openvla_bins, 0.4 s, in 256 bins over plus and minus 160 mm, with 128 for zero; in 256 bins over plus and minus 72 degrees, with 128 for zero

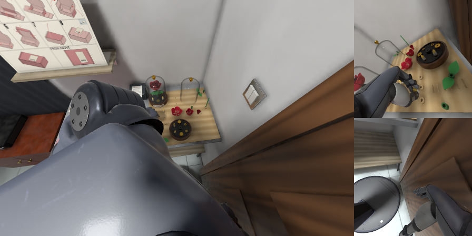R 183 473 570, -34 68 65, 60 -38 71, 96, tips 15 -12 123, 21 106 124, 4 106 125, -13 107 122, -28 104 102. L -145 23 762, 8 46 89, -87 46 -16, 2, tips 15 -36 124, 24 -54 126, 6 -53 125, -10 -41 59, -21 -41 53. Base. Head 51 60. Camera 1537, 0 -50 -87

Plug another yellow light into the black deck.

128 128 128 128 128 128 255 128 128 128 128 128 128 128 128 128 128 128 128 128 128 128 202 116 101 128 128 128 0 128 128 128 128 128 128 128 127 129 128 127 128 128 128 128 128 128 128 128 128
